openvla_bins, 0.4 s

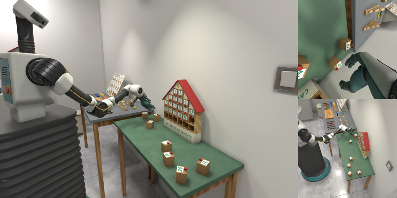R 24 69 1293, 81 53 26, -39 15 91, 48, tips 15 15 124, 23 79 126, 6 79 125, -10 40 66, -21 39 60. Base. Camera 506, -2 -97 -24

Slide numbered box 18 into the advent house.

92 134 188 171 148 179 128 128 128 128 128 128 128 128 128 128 128 128 128 128 128 128 128 128 128
